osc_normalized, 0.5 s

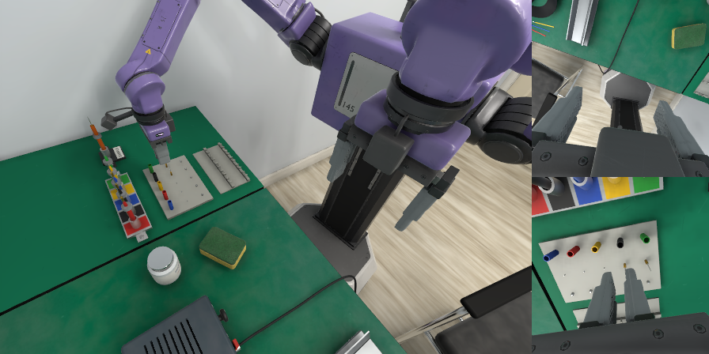R 505 -352 94, 1 0 -100, -17 -98 0, 16. L 430 137 340, 0 0 -100, 0 -100 0, 94. Base. Camera 692 182 600, -51 -44 -74, -71 70 7

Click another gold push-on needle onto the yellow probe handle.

[-0.048, -0.013, -0.257, 0.000, 0.000, 0.000, 0.66, 0.000, 0.000, 0.000, 0.000, 0.000, 0.000, -1.00, 0.000, 0.000, 0.000]
